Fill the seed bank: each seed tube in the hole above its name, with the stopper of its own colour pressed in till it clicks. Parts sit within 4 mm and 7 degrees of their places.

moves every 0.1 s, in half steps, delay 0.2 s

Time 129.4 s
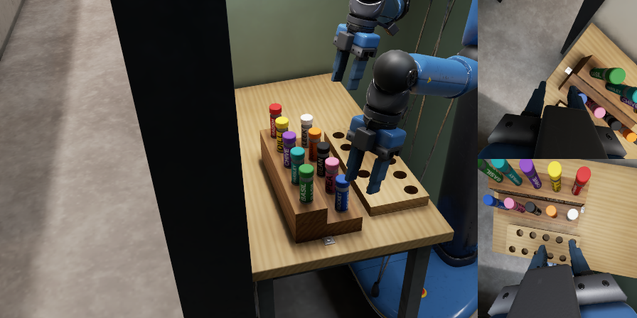C536 R553651523475596484448500585045e596632597 L549665446477595481437500578044e622634505

hold
hold
hold
hold
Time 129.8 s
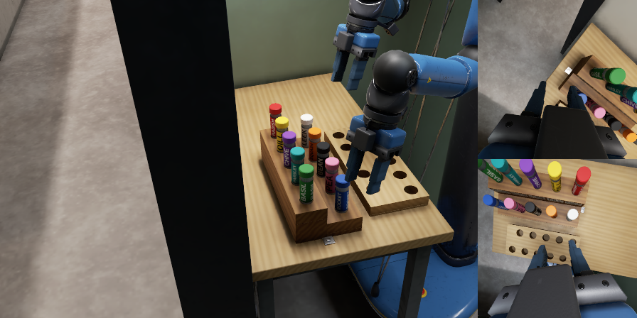C536 R553651523475596484448500585045e596632597 L549665446477595481437500578044e622634505

hold
hold
hold
hold
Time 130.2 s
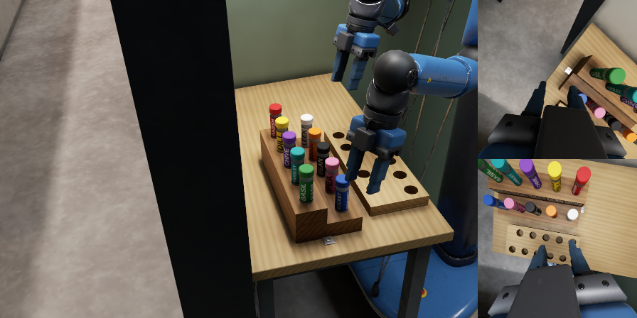C536 R553651523475596484448500585045e596632597 L549665446477595481437500578044e622634505

done
